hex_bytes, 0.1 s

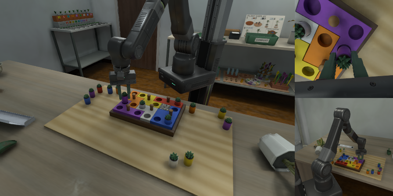R -105 375 593, 1 100 0, -98 1 -18, 28. Base. Camera 454, 0 54 84, 100 0 0

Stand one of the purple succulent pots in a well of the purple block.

801800843800800800C4C800800800
